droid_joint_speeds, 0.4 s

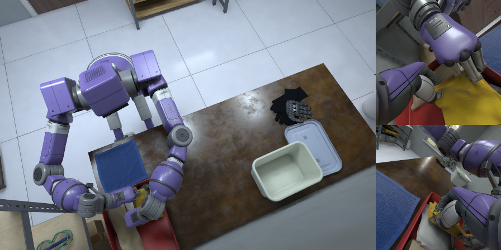R joints 100 34 -49 94 97 -80 -43, 537 -46 81, 5 13 -99, -5 99 13, 1, tips 15 41 122, 23 57 124, 6 57 123, -10 43 56. L joints 121 11 -71 56 96 -76 -46, 632 -39 82, 5 8 -100, -5 100 7, 2, tips 16 -41 123, 24 -57 125, 6 -58 125, -10 -43 56. Torso joints 264. Base. Camera 704 160 1200, -33 11 -94, 33 94 0

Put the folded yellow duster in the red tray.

[-0.12, 0.08, 0.04, -0.02, 0.05, 0.03, -0.15, 1.00, 0.000, 0.000, 0.000, 0.000, 0.000, 0.000, 0.000, 0.000, 0.000, 0.000, 0.000, 0.000, -0.04, -0.12, -0.03, -0.10, -0.06, 0.06, -0.01, 1.00, 0.000, 0.000, 0.000, 0.000, 0.000, 0.000, 0.000, 0.000, 0.000, 0.000, 0.000, 0.000, 0.000, 0.000, 0.000, 0.000]
